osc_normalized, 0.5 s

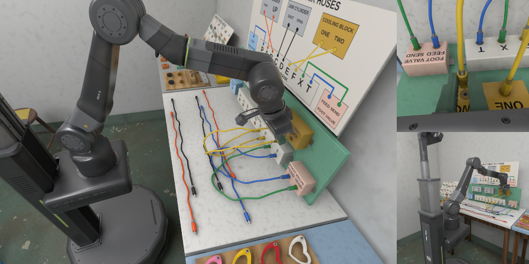R 667 -291 994, 43 -6 -90, 13 99 0, 12. Base. Camera 278 -635 1439, 24 70 -68, 94 -33 0

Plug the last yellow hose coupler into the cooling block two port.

[0.079, -0.002, 0.007, 0.000, 0.000, 0.000, 1.00, 0.000, 0.000, 0.000]
